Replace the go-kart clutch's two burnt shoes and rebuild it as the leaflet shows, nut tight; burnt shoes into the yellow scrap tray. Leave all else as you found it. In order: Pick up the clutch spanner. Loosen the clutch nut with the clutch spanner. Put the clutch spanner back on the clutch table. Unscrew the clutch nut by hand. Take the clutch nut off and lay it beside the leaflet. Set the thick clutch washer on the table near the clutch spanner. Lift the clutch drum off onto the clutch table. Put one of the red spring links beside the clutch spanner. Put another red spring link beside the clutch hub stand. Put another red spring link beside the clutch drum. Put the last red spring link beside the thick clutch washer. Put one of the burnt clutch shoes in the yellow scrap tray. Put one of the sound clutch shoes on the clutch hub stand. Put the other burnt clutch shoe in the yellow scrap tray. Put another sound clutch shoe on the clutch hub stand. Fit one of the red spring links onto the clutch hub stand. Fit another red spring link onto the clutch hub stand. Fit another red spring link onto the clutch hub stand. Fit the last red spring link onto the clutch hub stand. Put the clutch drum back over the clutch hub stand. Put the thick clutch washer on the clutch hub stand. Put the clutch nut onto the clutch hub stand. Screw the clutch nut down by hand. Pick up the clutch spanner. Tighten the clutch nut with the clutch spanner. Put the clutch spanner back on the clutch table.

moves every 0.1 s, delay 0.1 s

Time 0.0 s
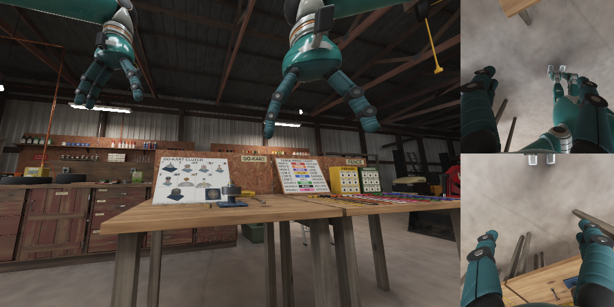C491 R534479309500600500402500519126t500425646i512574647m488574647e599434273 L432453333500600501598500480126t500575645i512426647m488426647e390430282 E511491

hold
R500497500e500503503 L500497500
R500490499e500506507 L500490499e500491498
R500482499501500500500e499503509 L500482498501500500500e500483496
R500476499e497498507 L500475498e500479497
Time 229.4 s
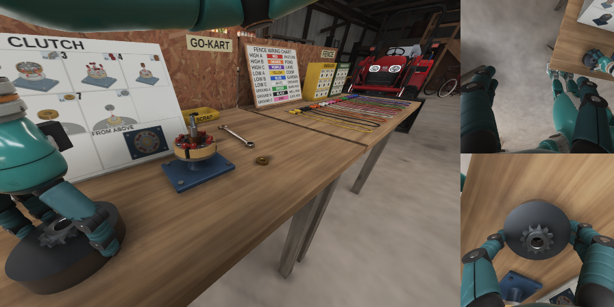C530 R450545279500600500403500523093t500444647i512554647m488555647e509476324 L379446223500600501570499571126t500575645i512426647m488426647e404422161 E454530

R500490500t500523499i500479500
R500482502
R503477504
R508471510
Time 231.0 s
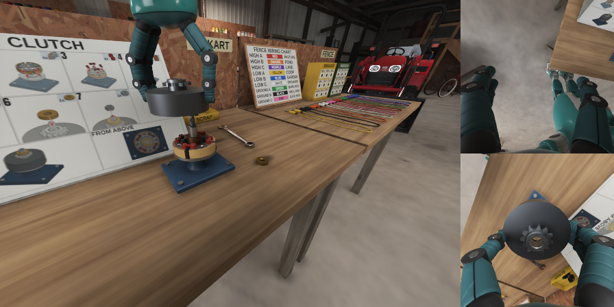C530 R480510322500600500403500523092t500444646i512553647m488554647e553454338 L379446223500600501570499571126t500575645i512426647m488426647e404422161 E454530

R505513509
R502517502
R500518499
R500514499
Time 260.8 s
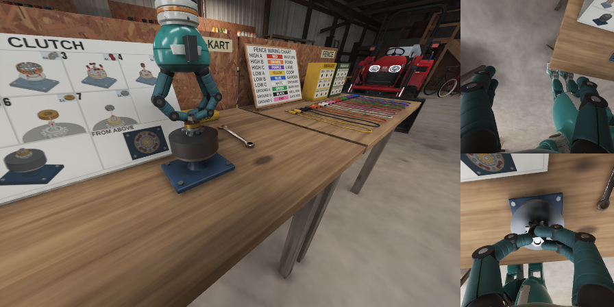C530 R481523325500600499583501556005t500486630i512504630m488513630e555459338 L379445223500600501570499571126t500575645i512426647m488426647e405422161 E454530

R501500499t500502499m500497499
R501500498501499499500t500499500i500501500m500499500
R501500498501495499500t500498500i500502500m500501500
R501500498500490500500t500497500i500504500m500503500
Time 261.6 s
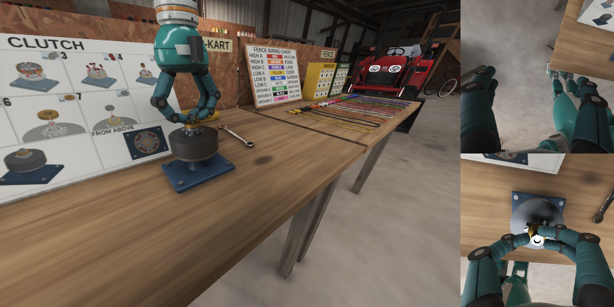C530 R481523325500600500556500583021t500478631i512514630m488519630e555460338 L379445223500600501570499571126t500575645i512426647m488426647e405422161 E454530

R499500500499446499500i500504500
R499500499499445500500e499499500
R499500498500446500500i500499500
R500499498500445500500
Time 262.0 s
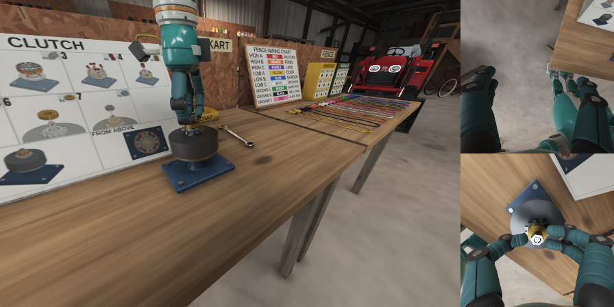C530 R481523324500600500479500598025t500478629i512521630m488520630e554460338 L379445223500600501570499571126t500575645i512426647m488426647e404422161 E454530

R500499497499445500500
R501500497500445500500
R501500497500445500500e501499500
R502500498500445500500
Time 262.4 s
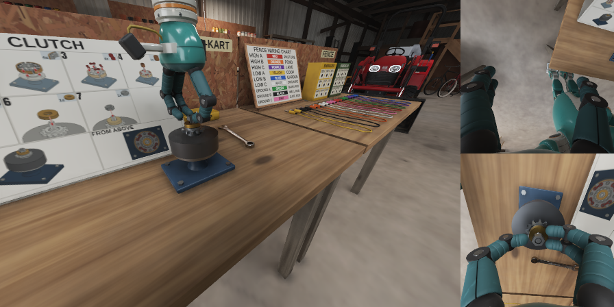C530 R481523323500600500414499551024t500479629i512520630m488520630e554461338 L379445223500600501570499571126t500575645i512426647m488426647e404422161 E454530

R502500499500445500500
R503500500500445499500
R503500500500444499500
R503500501499444500500e502498499
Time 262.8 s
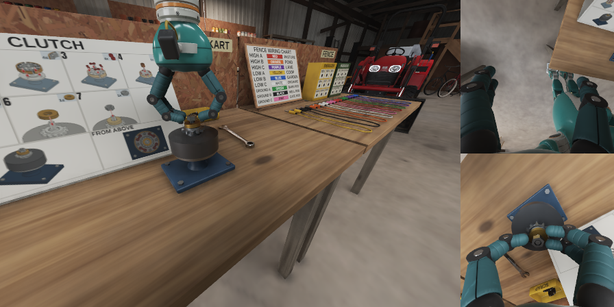C530 R482523323500600500405500469024t500479629i512520630m488520630e556461338 L379445223500600501570499571126t500575645i512426647m488426647e404422161 E454530

R502500502499445500500
R501500502500446500500
R502502502500445499500
R501500503500445500500
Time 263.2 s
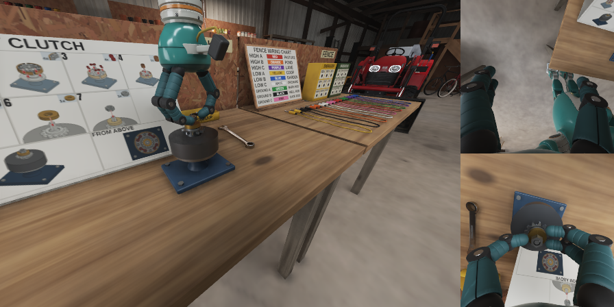C530 R483523323500600500458500409024t500479629i512520630m488520630e556462338 L379446223500600501570499571126t500575645i512426647m488426647e405422161 E454530

R500499503500445500500e500499500
R500500503500446500500
R499500503500445500500
R498500503500444500500
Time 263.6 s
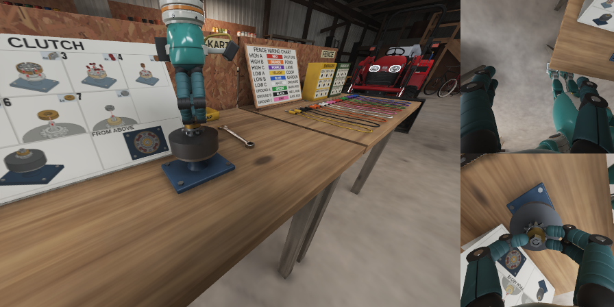C530 R483523325500600500539500408024t500479629i512520630m488520630e557462338 L379446223500600501570499571126t500575645i512426647m488426647e405422161 E454530

R498500502500445499500
R498500501500445499500e497499500
R497500500500452500500
R498500500500463500500
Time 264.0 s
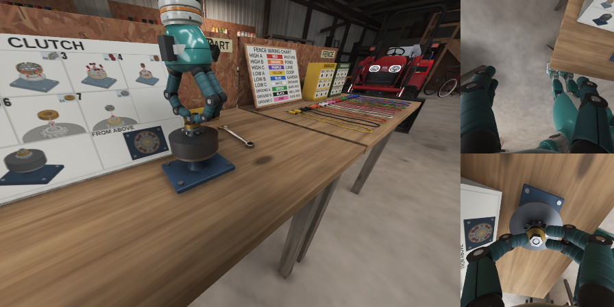C530 R482523325501600500594499466024t500479629i512520630m488520630e555463338 L379446223500600501570499571126t500575645i512426647m488426647e405422161 E454530

R499501500500477500500
R500500501
hold
hold
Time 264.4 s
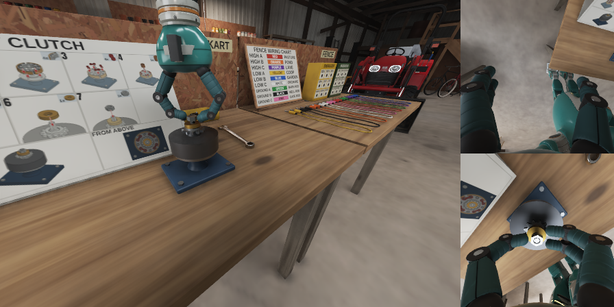C530 R482523326500600500600500493024t500479629i512520630m488520630e555463338 L379446223500600501570499571126t500575645i512426647m488426647e405422161 E454530

Rt500501500
Rt500505500i500495500m500495500
hold
Rt500504500i500495500m500495500
Rt500503500i500495500m500495500
